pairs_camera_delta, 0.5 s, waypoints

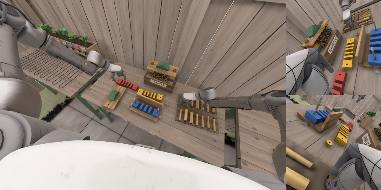R 351 76 846, -4 54 84, -93 -33 17, 3, tips 16 36 134, 17 63 135, 7 49 68, -11 47 61. L -184 -122 762, 0 55 83, -95 25 -17, 41, tips 12 -11 134, 16 -91 136, 7 -47 80, -11 -43 71. Base. Camera 770, 0 -55 -83

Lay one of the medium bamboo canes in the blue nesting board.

R: position x=-10 y=-20 z=-45 rotation rx=+0.0 ry=+0.2 rz=+0.2 grip=-3 thumb thumb_x=+2 thumb_y=+21 thumb_z=-8 index index_x=+3 index_y=-19 index_z=-8 middle middle_x=+0 middle_y=+0 middle_z=+1 ring ring_x=+0 ring_y=+0 ring_z=+0 | L: position x=+0 y=+0 z=+0 grip=+1 thumb thumb_x=+0 thumb_y=+0 thumb_z=+0 index index_x=+0 index_y=+0 index_z=+0 middle middle_x=+0 middle_y=+0 middle_z=+0 ring ring_x=+0 ring_y=+0 ring_z=+0 | base forward=+0 left=+0 turn_left=+0.0
